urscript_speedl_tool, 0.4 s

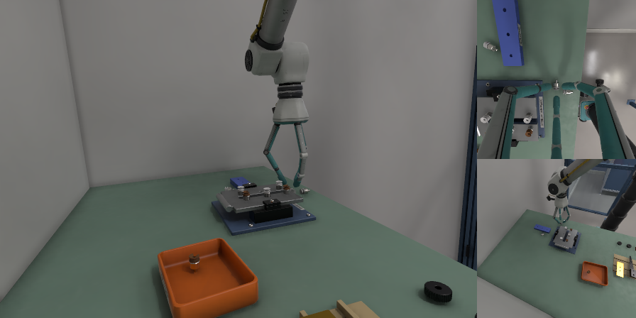R 123 195 701, 0 100 0, 98 0 -22, 26, tips 0 -19 200, 17 10 200, -16 10 200. Base. Camera 1111, -1 19 98, 100 6 0

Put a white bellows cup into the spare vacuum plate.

speedl(in_tool([0.001, 0.001, 0.033, 0.00, 0.00, 0.09]), a=5)
rq_move(218)
set_thumb([0.000, 0.000, 0.000])
set_index([0.000, 0.000, 0.000])
set_middle([0.000, 0.000, 0.000])
set_base([0.000, 0.000, 0.000])
